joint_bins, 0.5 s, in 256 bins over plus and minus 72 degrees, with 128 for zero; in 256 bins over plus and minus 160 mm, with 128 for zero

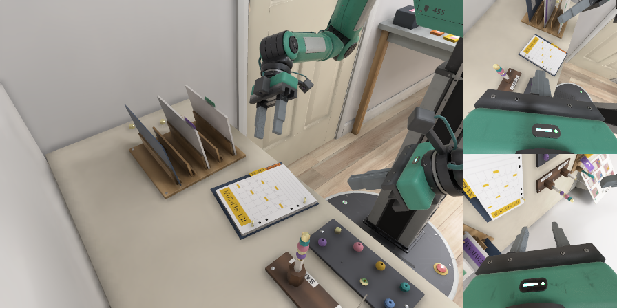R joints -21 20 3 130 48 -58 16, 447 -217 192, 65 53 -54, -11 78 62, 50. L joints 92 36 -128 119 34 -12 -138, 461 10 220, 14 -73 -67, -98 -18 0, 0. Torso joints 768. Base. Camera 851 152 617, -46 -58 -67, -77 64 -2

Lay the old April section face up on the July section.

143 152 131 118 166 116 99 109 128 128 128 128 128 128 128 1 127 128 128 128
